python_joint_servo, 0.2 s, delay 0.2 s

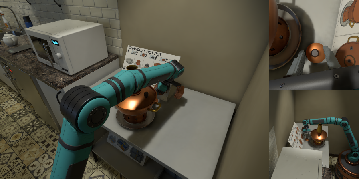R joints -7 25 80 25 90 58, 832 189 61, -28 39 -88, 81 58 0, 46. Base. Camera 257 -333 666, 51 63 -58, 76 -65 -5
arm.servo_j([-0.120, 0.441, 1.389, 0.439, 1.566, 1.009])
arm.gripper.move(0.046)
base.move(0.000, 0.000, 0.000)

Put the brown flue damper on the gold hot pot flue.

arm.servo_j([-0.120, 0.450, 1.421, 0.439, 1.532, 0.991])
